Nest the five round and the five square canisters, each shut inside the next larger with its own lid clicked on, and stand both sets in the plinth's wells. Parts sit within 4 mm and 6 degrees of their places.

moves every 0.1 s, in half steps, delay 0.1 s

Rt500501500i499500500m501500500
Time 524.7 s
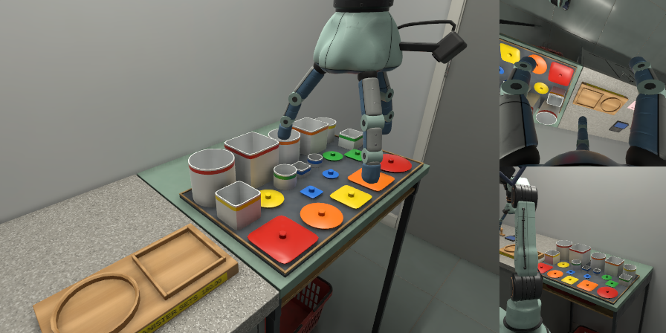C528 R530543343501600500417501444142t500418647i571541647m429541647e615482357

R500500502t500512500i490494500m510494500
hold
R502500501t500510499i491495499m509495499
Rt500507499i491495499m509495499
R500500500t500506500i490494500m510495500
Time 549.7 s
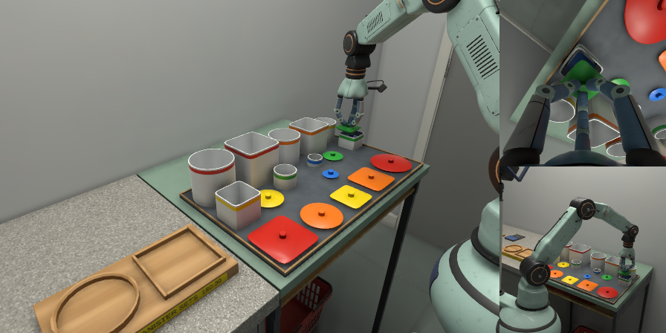C528 R581597502500600500440500420011t500488647i512507646m488507647e601498426

hold
R513504503502496500500
R524508504502494500500
R519516503
R509522502500498498500
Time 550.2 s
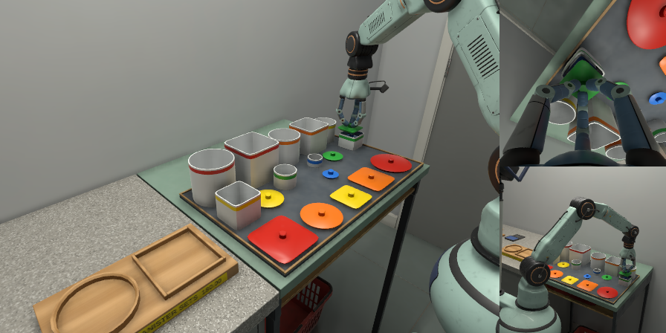C528 R584598503500600501442501418011t500488647i512507646m488507647e602497426

R502520501
R500516502
R500516500
R500516500
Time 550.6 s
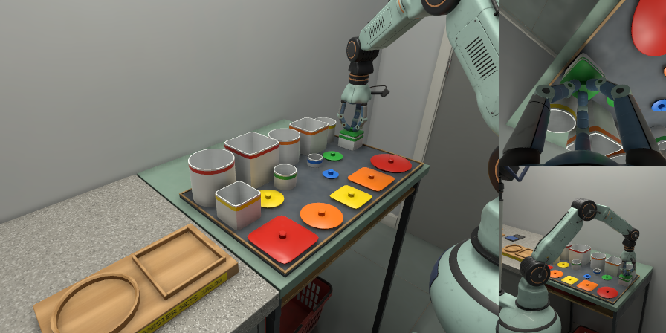C528 R585602503501600500443501418011t500488647i512507646m488507647e602499428

R500516500t500508496i491495495m510494495
R500516500t500509495i490494494m511494494
Ri489493493m512493493
Ri489493494
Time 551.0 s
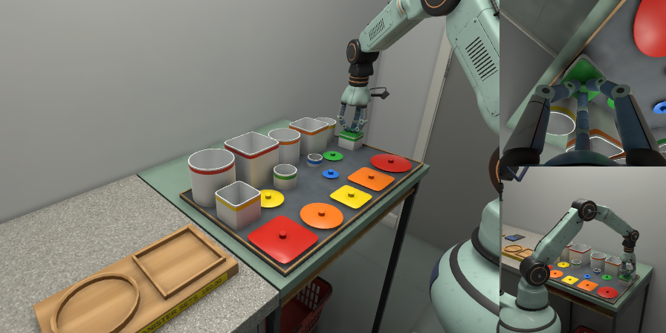C528 R585604503501600501443501418010t500488646i512507645m489507646e602499428

Rm511493494
Rt500509496
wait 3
R500502500
R500492500
R500484500
R494474493t500508496i491495495m510494495
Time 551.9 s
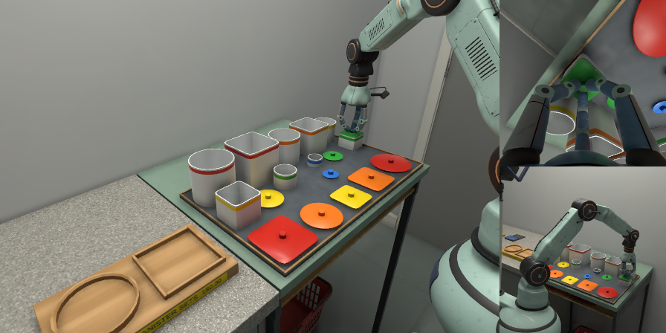C528 R585603503501600501443501418010t500488646i512507645m489507646e602499428

R475466475t500507497i492496496m508495496
R456462455
R437466438i492495496m509495495
R426474426t500508496i491494496m510494495
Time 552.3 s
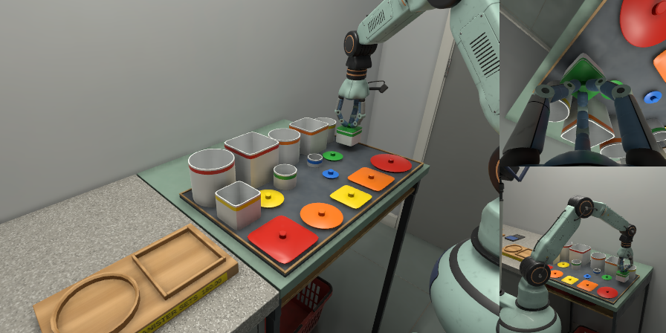C528 R580596498501600501443501418011t500488646i512507646m488507646e600495422

R422482421t500509496i490493495m512493494
R420484419t500510495i489493494m512493493
R418486420
R420486421
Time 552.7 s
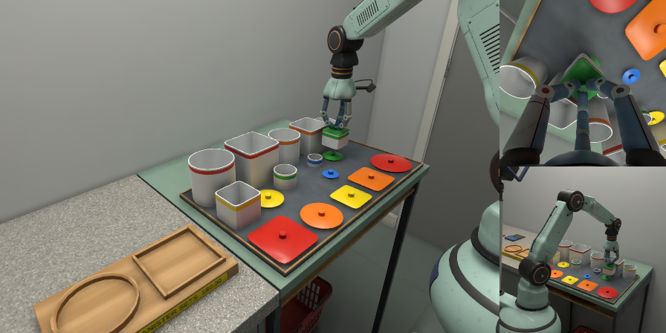C528 R563591481501600501443502418010t500488646i512507646m488507646e596488411

R420486421499500502500
R420486421
R420486419
R420486421
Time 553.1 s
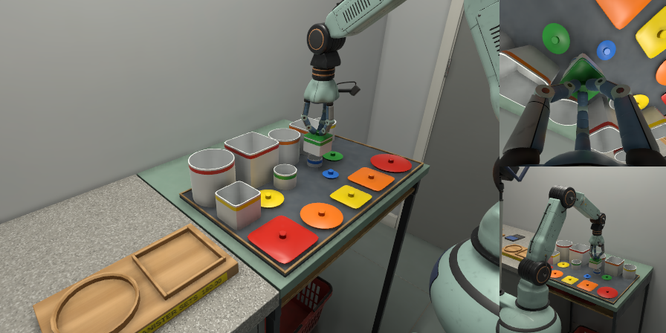C528 R546588464501600501443502418010t500488646i512507646m489507646e593485402

R421486423
R421486423
R420486419
R420486419
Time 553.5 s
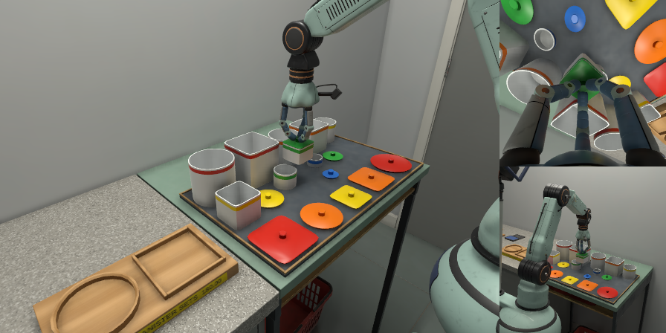C528 R529585446501600501443502418010t500488646i512507646m489507646e589484396

R420486421
R420486419
R420486421
R420488421
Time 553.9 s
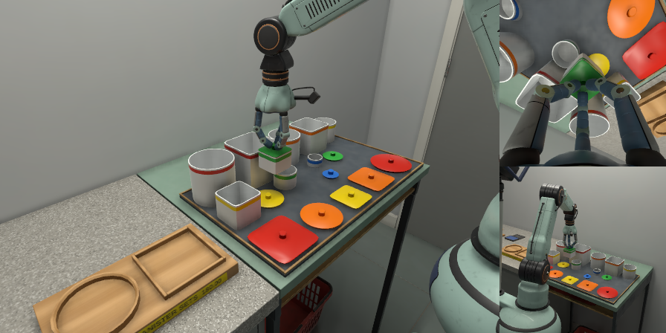C528 R511582428501600501443502418010t500488646i512507646m489507646e582485391

R423490423497500503500
R426494426
R442502442
R462510464
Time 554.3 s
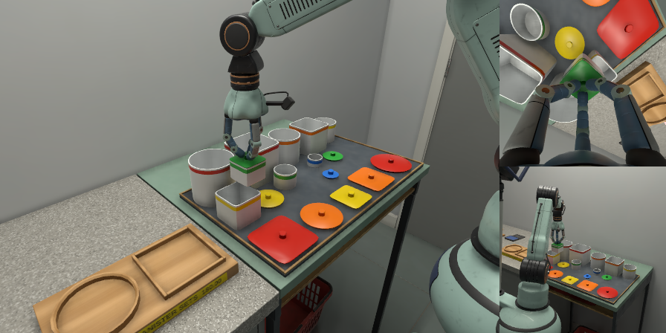C528 R495580411501600501443501418010t500488646i512507646m489507646e573489387

R481508482
hold
hold
hold
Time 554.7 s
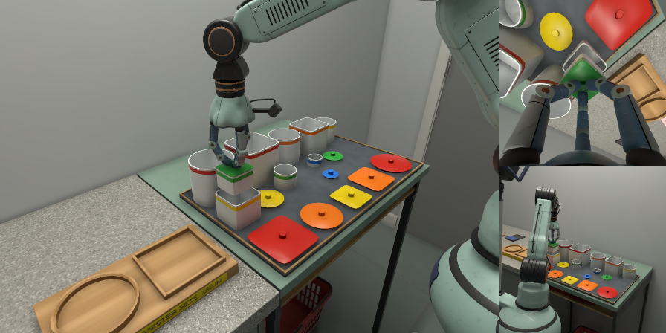C528 R489581406501600500443501418010t500488646i512507646m489507646e570491386

R500500500
hold
hold
R503514497
R507530494500502498500
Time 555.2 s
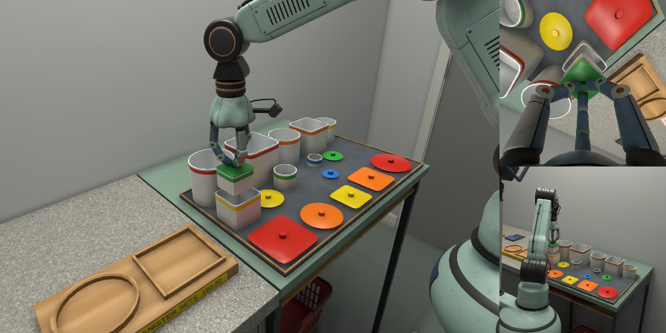C528 R490583406500600500443500418010t500488646i512507646m489507646e570491386

R505552495
R501570498
R500570500
R500558500
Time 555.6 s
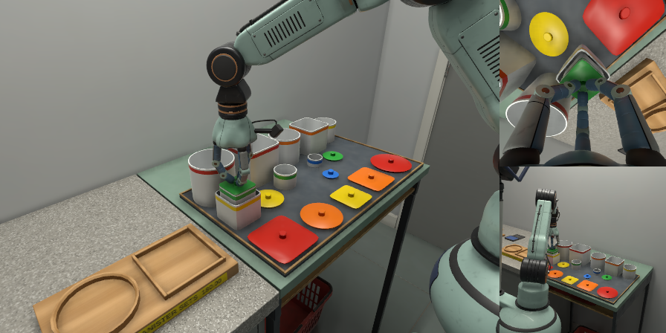C528 R491594405502600500442501418010t500488646i512507646m489507646e567493386

R500540500
R500524500
hold
hold
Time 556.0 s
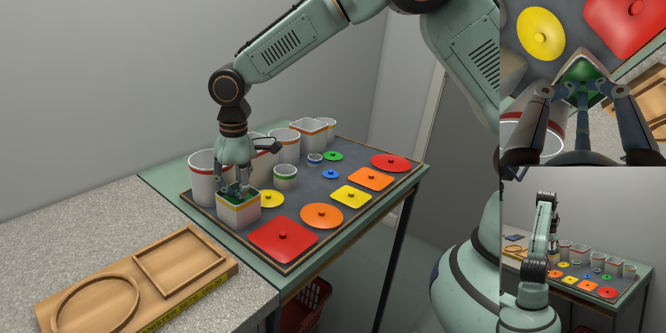C528 R490602405501600500442501418010t500488646i512507646m489507646e564496387

R500500500
hold
Rt500507496i491495495m508495496
Rt500503499i497498499m503498499
Rt500499500i501501500m499501500
Rt500497500i503502500m497502500
Rt500496500i504502500m496502500
hold
Rt500497500i501500500m498501500
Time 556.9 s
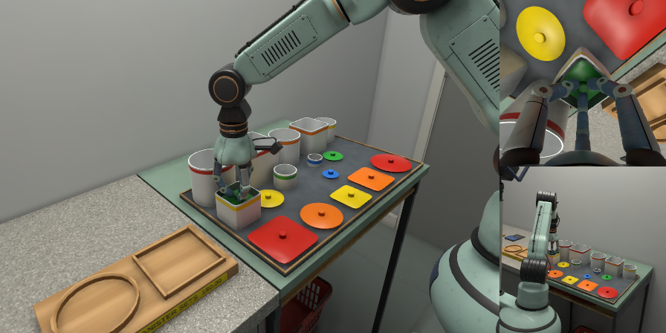C528 R490602405501600500442501418017t500484647i515509646m486508647e564496387

hold
Ri500501500
Rt500499500i500501500
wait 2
R500488500
R504474501
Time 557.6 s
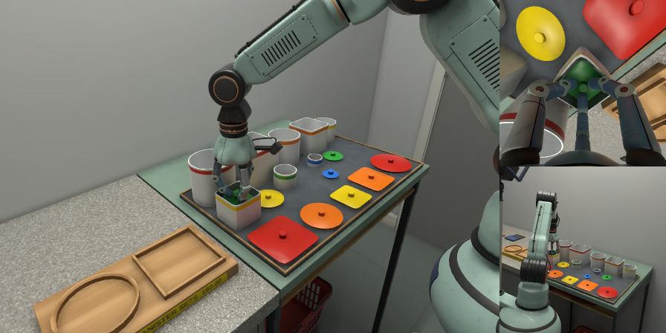C528 R491602405501600500442501418022t500481647i516510646m484509647e564496387

R520466505
R542468510502502500500
R572482517500506500500
R597498523500508500500
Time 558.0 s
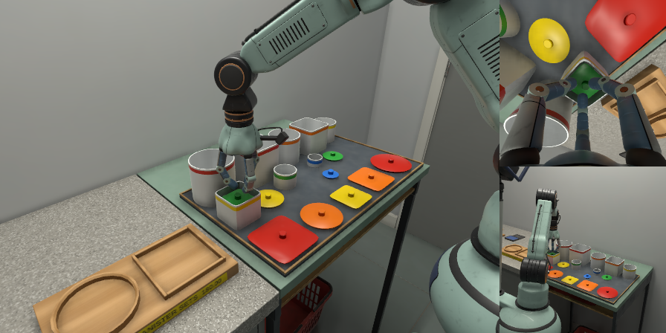C528 R495596406501600501442501419022t500481647i516510646m484509647e569492387

R608508527500508500500
R608514527500508500500
R607518525500508498500
R608520527500508498500
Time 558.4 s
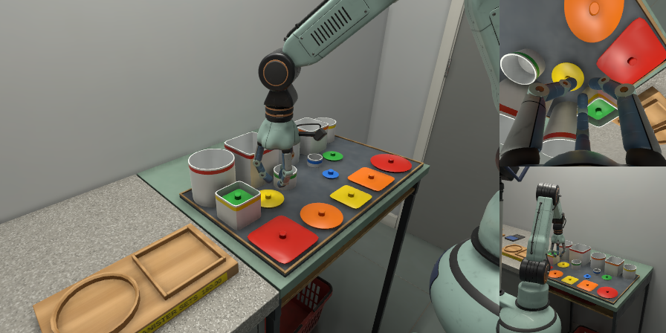C528 R517597412500600500437500422022t500481647i516510646m484509647e584484387

R608520527500508500500
R607518525502508500500
R607520525501508498500
R601524524500508498500
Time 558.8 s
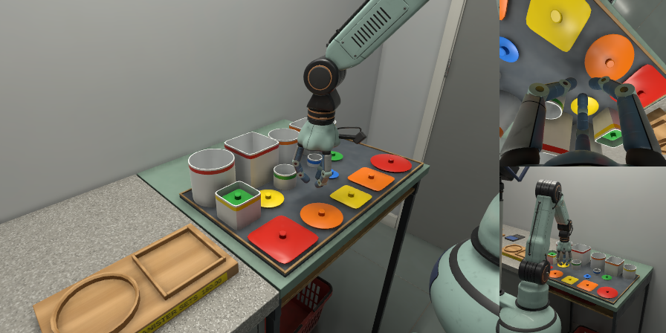C528 R544602418499600500432500427022t500481647i516510646m484509647e598478385

R575526518
R546522511501502498500
R522514507501502498500
R507506502
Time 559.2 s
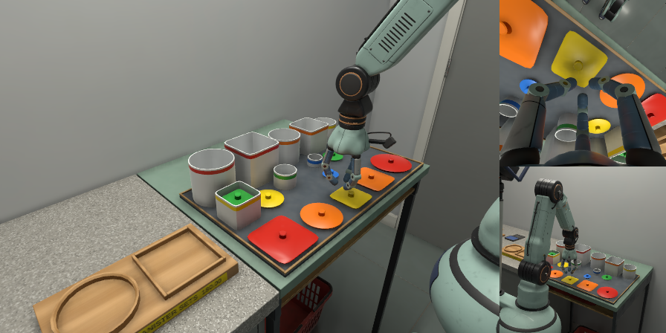C528 R557606422500600500429500429022t500481647i516510646m484509647e601477386

hold
R500500500
hold
hold
hold
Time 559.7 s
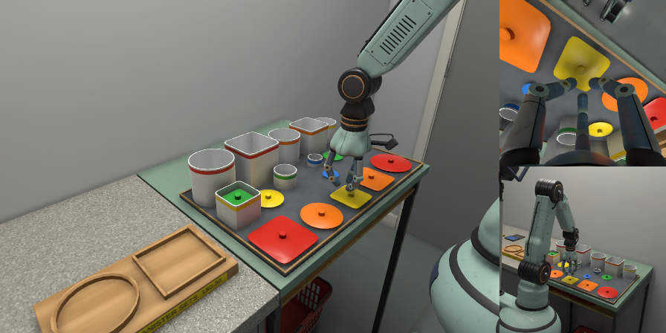C528 R558607422500600500429500430022t500481647i516510646m484509647e601477386

R518510499
R534520498
R526526498
R510528500
